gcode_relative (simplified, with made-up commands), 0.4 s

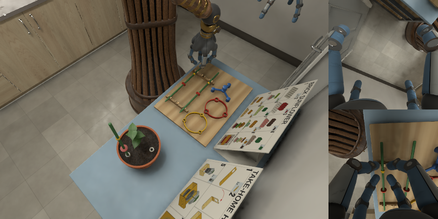R 435 192 105, -2 2 -100, 98 -19 -2, 32, tips 0 -26 179, 26 0 179, 0 26 179, -26 0 179. L 331 603 294, 0 -1 -100, 37 -93 1, 195, tips 0 110 179, 110 0 179, 0 -110 179, -110 0 179. Base. Camera 1127 -158 859, -50 10 -86, 21 98 0

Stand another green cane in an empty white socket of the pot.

T1 G91 G1 X-13.6 Y15.0 Z-19.2 A-1.4 B-1.0 C1.2 S32.7
T2 G91 G1 X0.3 Y-0.8 Z0.3
